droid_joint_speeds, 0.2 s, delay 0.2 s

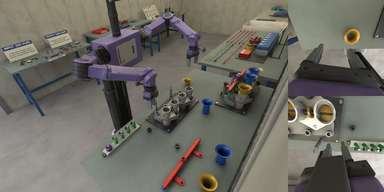R joints 114 49 56 112 -57 -83 70, 467 -203 142, 1 0 -100, 18 -98 0, 33. L joints 140 67 30 107 78 88 -13, 468 380 169, 0 0 -100, -27 -96 0, 78. Torso joints 813. Base. Camera 953 -807 781, -54 60 -59, 79 61 -10

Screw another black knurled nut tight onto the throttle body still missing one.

[-0.42, 0.23, 0.23, -0.23, -0.22, -0.04, -1.99, 0.53, 0.00, 0.00, 0.00, 0.00, 0.00, 0.00, 0.00, 0.17, 0.001, 0.000, 0.000, 0.00]
